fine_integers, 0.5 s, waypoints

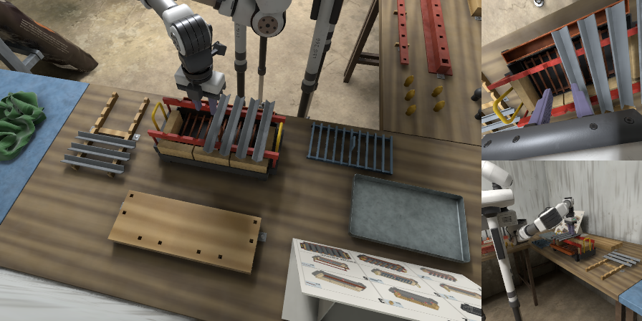R 613 -31 173, 0 0 -100, -6 100 0, 33. Base. Camera 1013 267 770, -42 -22 -88, -41 91 -3
61338,-3142,17263,-908,31378,-39,3339,0,0,0

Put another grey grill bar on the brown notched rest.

59943,-339,13584,-2920,31222,-19,3339,3,4,1
